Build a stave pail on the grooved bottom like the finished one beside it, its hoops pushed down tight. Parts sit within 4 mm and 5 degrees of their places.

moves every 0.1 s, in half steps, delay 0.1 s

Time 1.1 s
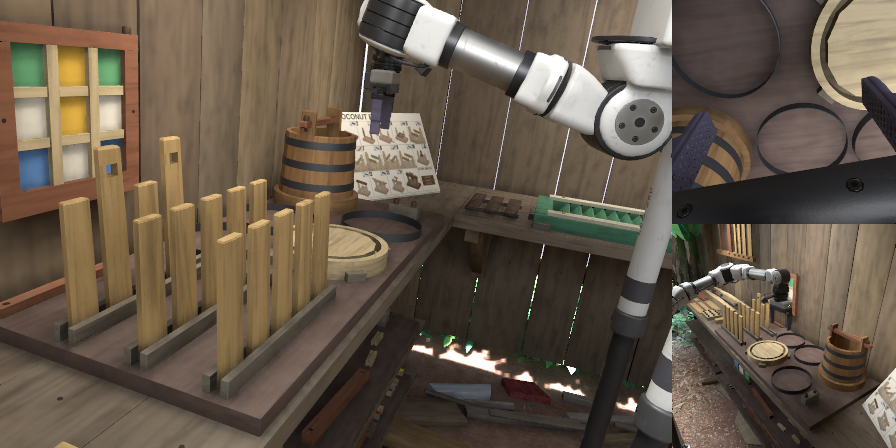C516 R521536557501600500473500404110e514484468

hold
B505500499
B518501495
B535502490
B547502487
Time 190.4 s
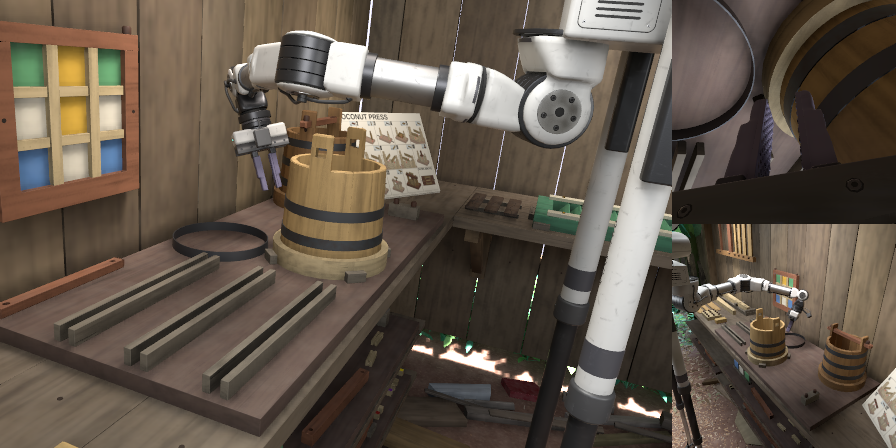C516 R464570537528593477595477522019e483503470

R464506520511568511500
R464506520511568509500
R464506522513568507500
R466506523514568505500
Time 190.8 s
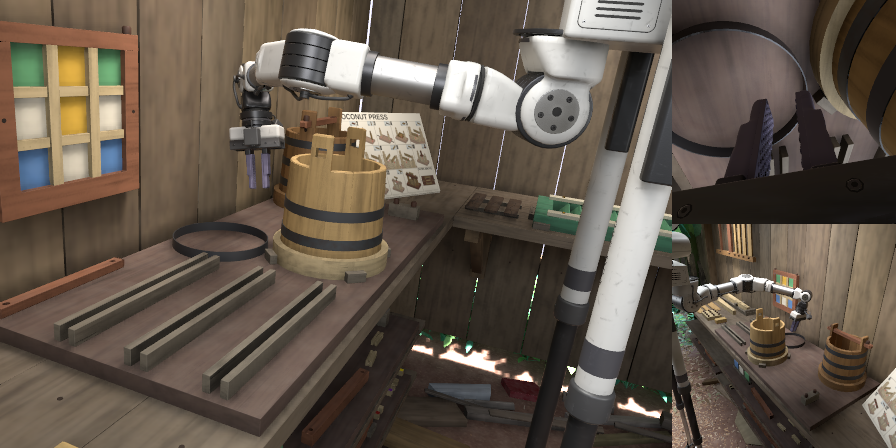C516 R457572541509596475595484472019e484502473

R467506525516568506500
R467506525516566504500
R469508525514566501500
R471510525514568497500
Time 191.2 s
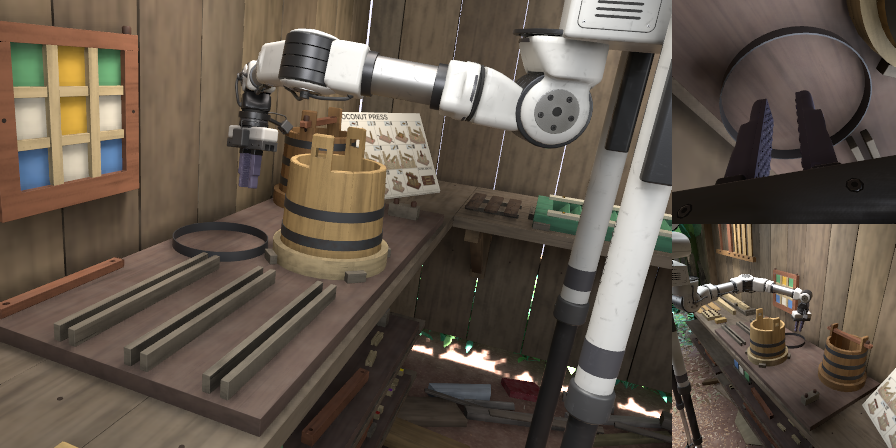C516 R450573546496599485570492430019e484502472

R476512524515568495500
R480514518515568495500
R486518515513568493500
R491524511511564493500
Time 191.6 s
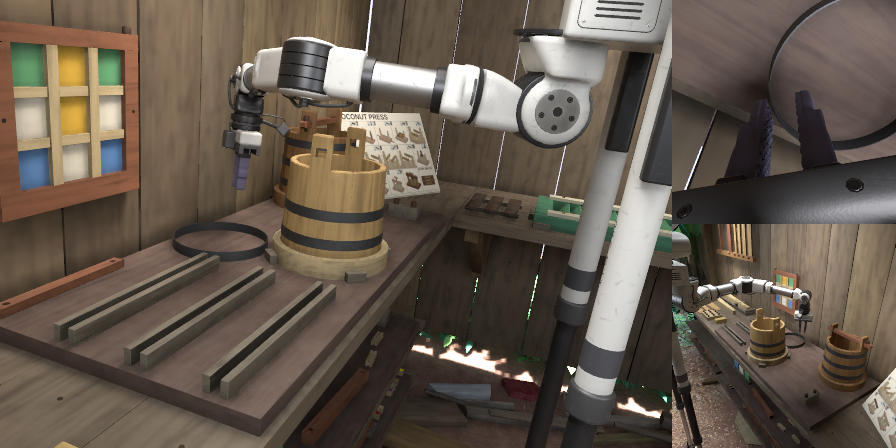C516 R445576551495600498528499404019e483506470

R495526510511558493500
R498528504509542495500
R500528502504524496500
R500518500500510498500
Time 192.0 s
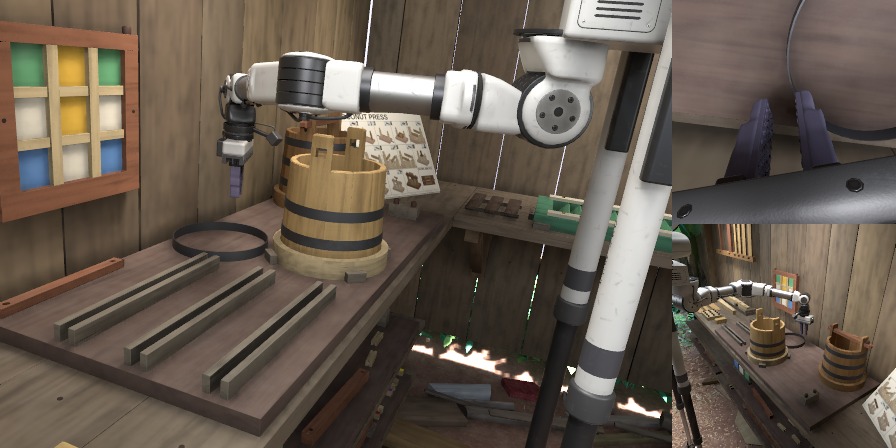C516 R444581552500600505492505400019e483511469

hold
R500500500500500500500
hold
R500504500
R500526500
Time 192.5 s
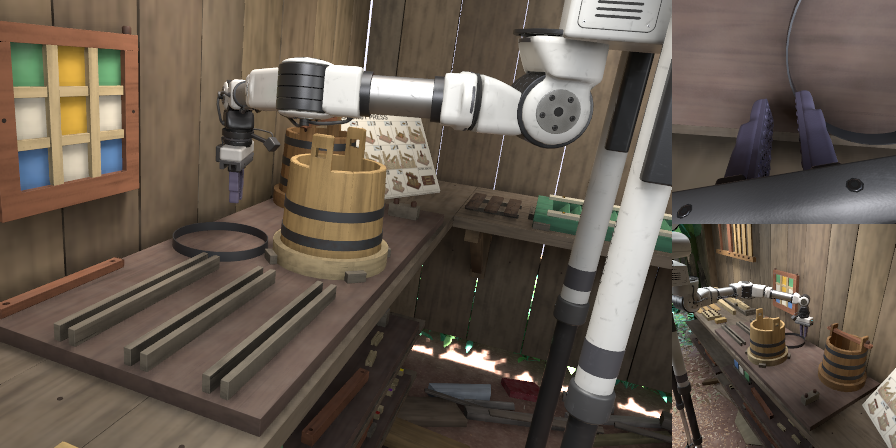C516 R444583552501600505490505401019e483512469

R498548498
R498558498
R500554500
R500546500
